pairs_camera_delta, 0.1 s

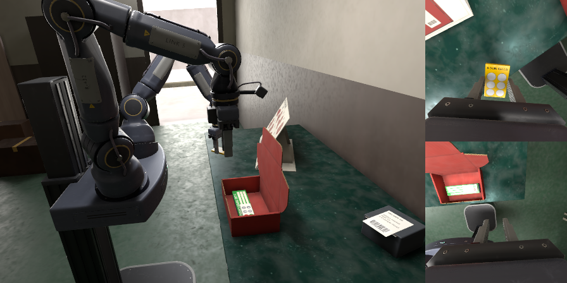R 38 20 685, 6 93 37, 9 36 -93, 30. L 38 37 1298, 7 92 39, -63 35 -69, 49. Base. Camera 622, -6 -93 -37

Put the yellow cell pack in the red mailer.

R: position x=+0 y=+0 z=+0 | L: position x=+11 y=+13 z=-60 rotation rx=+0.5 ry=+7.9 rz=+3.2 grip=-9 | base forward=+0 left=+0 turn_left=+0.0
